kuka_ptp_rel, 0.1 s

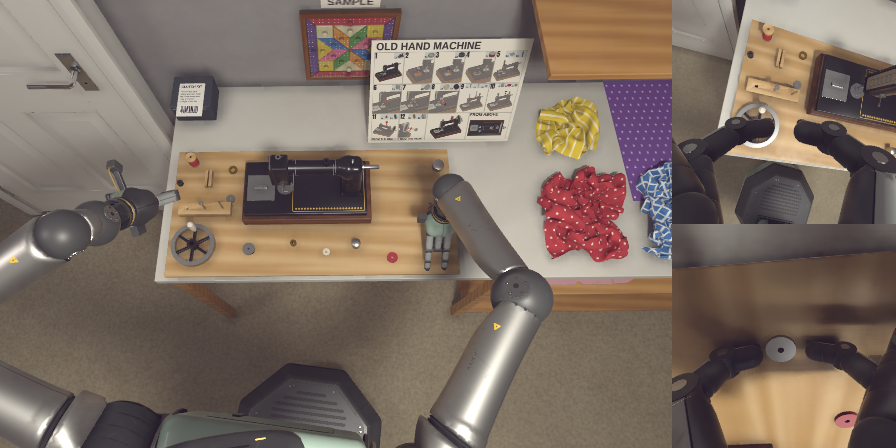R joints 97 31 -125 67 -63 17 -59, 638 -305 13, 0 0 -100, -99 -14 0, 34, tips 0 -27 129, 23 100 132, 0 25 131, -23 100 131. L joints 143 68 -121 126 -75 -3 -106, 542 338 303, 57 0 -82, 25 -95 17, 15, tips 0 17 129, 23 -102 129, 0 -16 131, -23 -103 129. Torso joints 696. Base. Camera 205 -100 1199, 34 5 -94, 12 -99 -1

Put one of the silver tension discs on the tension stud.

R: GRIP(34.0)
